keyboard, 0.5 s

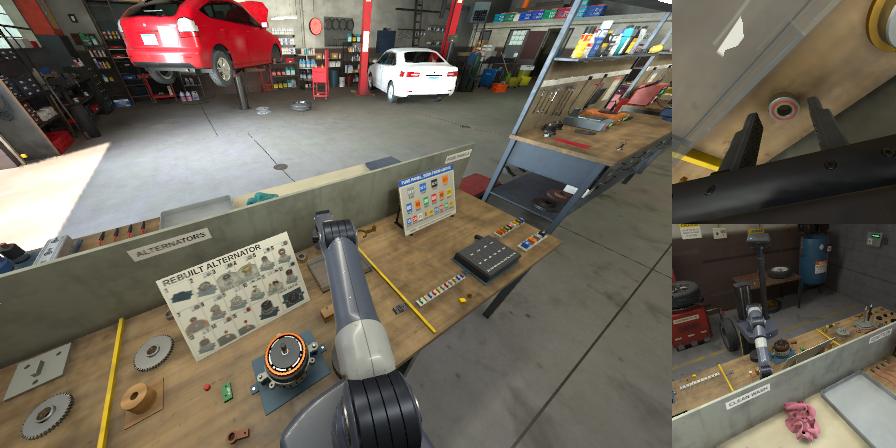R -52 788 791, 0 97 24, -100 0 -1, 49. Base. Camera 821, 0 63 78, 100 0 0

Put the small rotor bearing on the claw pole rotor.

> a1 f13 w3
